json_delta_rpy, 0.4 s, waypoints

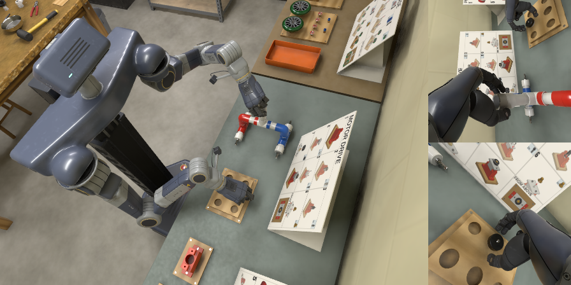R 464 -5 42, 0 0 -100, 99 15 0, 50, tips 15 14 124, 24 79 125, 6 79 125, -10 41 66, -21 39 59. L 443 291 207, 39 26 -88, -52 85 2, 32, tips 15 -20 125, 24 -67 125, 7 -68 126, -10 -43 56, -22 -42 51. Base. Camera 677 -275 1072, -34 37 -87, 89 43 -16

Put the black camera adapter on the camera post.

{"right": {"position": {"x": 0.5, "y": 0.2, "z": -4.4}, "rotation": {"roll": 0.0, "pitch": -0.1, "yaw": 0.0}, "thumb": {"thumb_x": 0.1, "thumb_y": -0.8, "thumb_z": 0.0}, "index": {"index_x": 0.0, "index_y": -0.1, "index_z": 0.0}, "middle": {"middle_x": 0.4, "middle_y": 0.8, "middle_z": 0.4}, "ring": {"ring_x": 0.0, "ring_y": 0.0, "ring_z": -0.1}, "little": {"little_x": 0.3, "little_y": 0.0, "little_z": 0.0}}, "left": {"position": {"x": -0.1, "y": 0.0, "z": -0.2}, "rotation": {"roll": 0.0, "pitch": 0.1, "yaw": 0.0}, "grip": 0.54, "thumb": {"thumb_x": -0.1, "thumb_y": 7.0, "thumb_z": 0.1}, "index": {"index_x": 0.0, "index_y": -12.1, "index_z": 0.0}, "middle": {"middle_x": -0.5, "middle_y": -11.1, "middle_z": 0.0}, "ring": {"ring_x": 0.1, "ring_y": 2.7, "ring_z": 6.8}, "little": {"little_x": 0.3, "little_y": 2.1, "little_z": 6.2}}, "base": {"forward": -0.1, "left": 0.2, "turn_left": 0.0}}
